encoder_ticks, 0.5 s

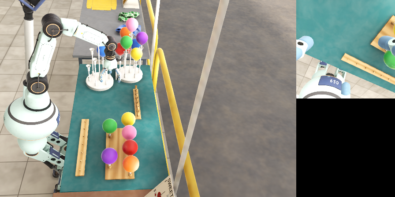R joints -5 5 107 -1 59 105, 412 33 312, 0 0 -100, -18 -98 0, 110, tips 0 -63 146, 55 32 146, -54 32 147. Torso joints 252. Base. Camera 161 -1459 1435, 25 72 -65, 96 -26 8
1996,2109,3264,2040,2719,3242,110,0,-63,146,55,32,146,-54,32,147,252,0,0,2048

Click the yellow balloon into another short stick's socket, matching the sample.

2069,2249,3175,2049,2663,3183,110,0,-63,146,55,32,146,-55,31,147,252,0,0,2048
